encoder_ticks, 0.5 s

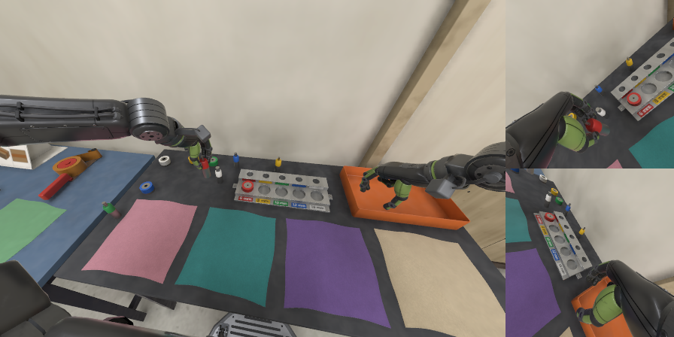R joints 103 79 -98 118 -91 56 -172, 441 -286 1018, 0 0 -100, 84 55 0, 52, tips 15 13 125, 24 80 126, 6 81 126, -10 40 66, -21 39 59. L joints -46 123 49 121 76 -54 61, 475 227 1046, 1 -1 -100, -99 12 -1, 16, tips 14 -28 124, 24 -62 125, 5 -57 124, -10 -43 56, -22 -42 51. Torso joints 423. Base. Head 9 43. Camera 104 12 1397, 72 11 -69, 15 -99 0
3217,2942,937,3395,1015,2687,91,52,15,13,125,24,80,126,6,81,126,-10,40,66,-21,39,59,1520,3450,2607,3422,2907,1437,2743,16,14,-28,124,24,-62,125,5,-57,124,-10,-43,56,-22,-42,51,423,0,0,2048,2146,2542

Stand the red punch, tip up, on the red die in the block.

3216,2941,936,3393,1016,2687,90,52,15,13,125,24,80,126,6,80,126,-10,41,65,-22,39,59,1711,3224,2572,3532,2963,1248,2657,1,16,-48,118,22,-51,122,5,-47,119,-10,-42,56,-22,-42,51,423,0,0,2048,2146,2542
